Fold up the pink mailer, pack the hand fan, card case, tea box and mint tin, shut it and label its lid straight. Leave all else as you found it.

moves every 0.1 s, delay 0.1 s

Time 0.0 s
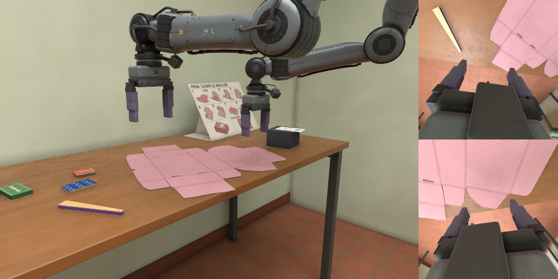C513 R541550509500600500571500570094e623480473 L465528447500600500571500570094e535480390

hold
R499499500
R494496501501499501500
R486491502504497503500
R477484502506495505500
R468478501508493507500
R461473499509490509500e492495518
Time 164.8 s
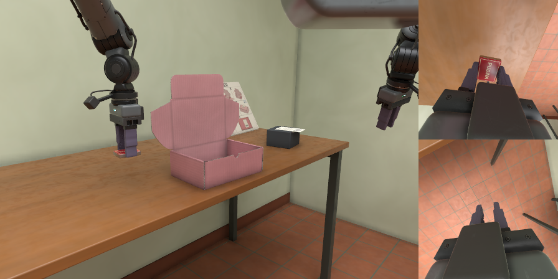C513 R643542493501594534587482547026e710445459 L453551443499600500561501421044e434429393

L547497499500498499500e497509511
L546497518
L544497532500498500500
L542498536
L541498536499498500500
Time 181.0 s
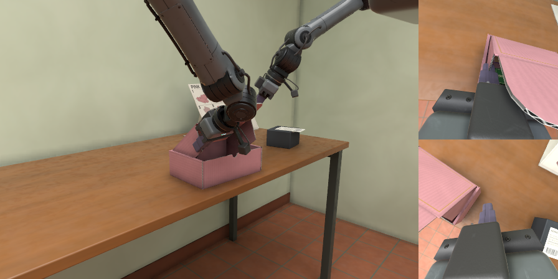C513 R534534529450585516498481598000e631432527 L493551464450563559574496567002e475450389

R456510497510469489500
R458516488511469490500e446511482 Le499500497
R458518484513468492500e447514478
R459519483511475495500
R460520483507486497500
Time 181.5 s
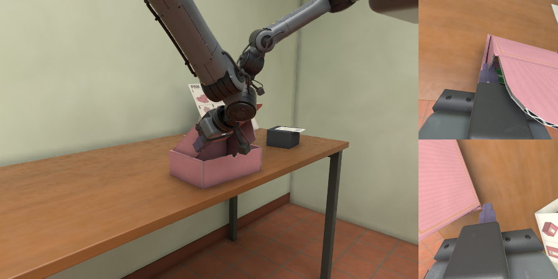C513 R510542523458591508443467575000e603438516 L493551464450564558574497567002e475450389

R460520483503494499500
R460519483
R473523486
R492529489
R504529494
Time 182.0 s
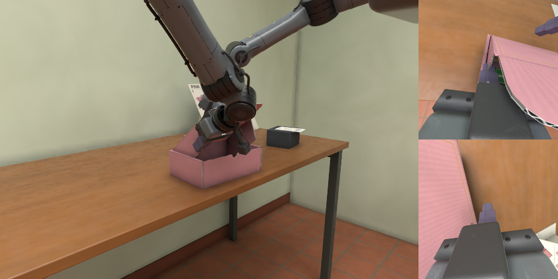C513 R494555514459591507438466571000e587452501 L493551464450564559574497567002e475450389

R506522496 L501502501500500499520
R503513498
L501501500499500499500
hold
R501500500
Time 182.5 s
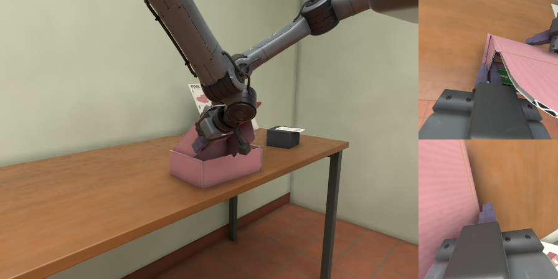C513 R496561513458591508439466571000e587456499 L493551464450564558574496567022e475451389

hold
hold
L506492493e497502490
Re498497500 L515479481e494496483
L508477472e492483482
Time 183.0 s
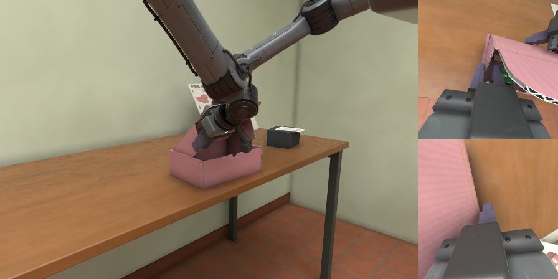C513 R496561514459591508439466571000e587455499 L497547460450564558574496567022e474450384

L488482471500500500478e491478478
L476484471500501499500e490481460
L477483470499504498500e491488440
L488478473498513496500e496484425
L504471479496523493500e505477415
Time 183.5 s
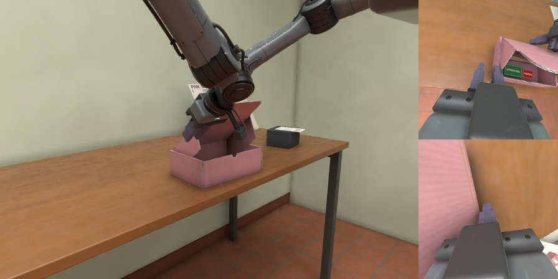C513 R496561513459591508438466571000e586455499 L489536444458567561580495560015e470440357

L518468485494529490500e513481419
L528471491493531489500e515490442
L533474498491532490500e509495473
L535478504489532492500e499497502
L534484511488531493500
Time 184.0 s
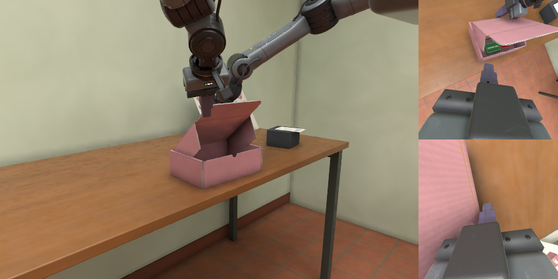C513 R496561513459591508438466571000e586455499 L504520440508579561598484508000e475434333

L534491520488531494500
L534496526488531495500
L533500528487531496500
L532500529487531498500
L532500529487531500500e515482592
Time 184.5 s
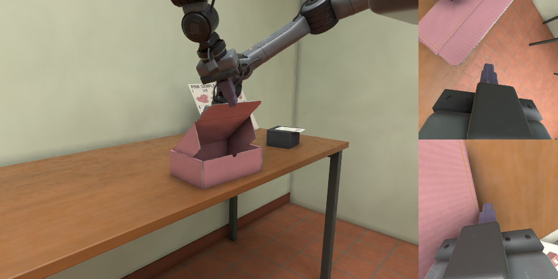C513 R496561513459591508439466571000e586455499 L522518454542587525586471457000e470426371

L533501529487531501500e526482592
L532501529488531502500e538485589
L524501520491522502500
L511500509496510501500
hold
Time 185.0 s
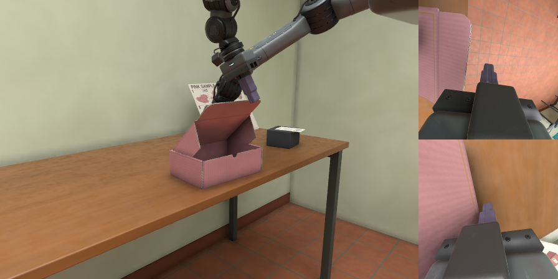C513 R496561514459591508439466571000e586455499 L535518467543589489560462430000e484420409

hold
hold
L501500500
hold
L501500499
hold
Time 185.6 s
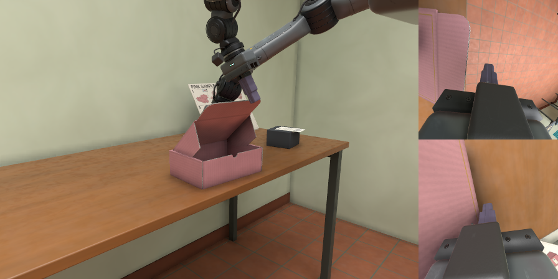C513 R496561513459591508438466571000e586455499 L535518466543589489561462430000e484420409

hold
L499500502
L492501511500501500500
L486503519500502500500
L488504517
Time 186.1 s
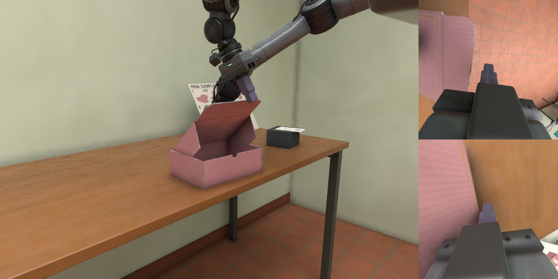C513 R496561513459591508438466571000e586455499 L531519471543589489559462429000e486420412

L493506509
L497509503
L500513500
L502517498
L502521498
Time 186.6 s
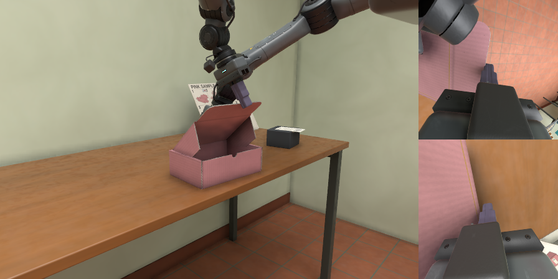C513 R496561514459591508438466571000e586455499 L530524472544589488559462429000e487424414

L503523497
L502524496
L500524498e501510504
L497525501
L496524502
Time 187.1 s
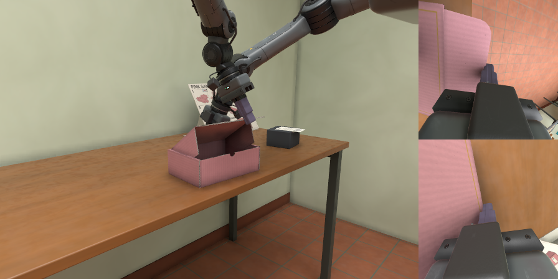C513 R495561514458590509439465571000e586455499 L532536470544589488559461429000e488431416

L497524502501500502500
L496523503502500503500
L495522504504500504500
L493520507509499507500
L492518509513499510500
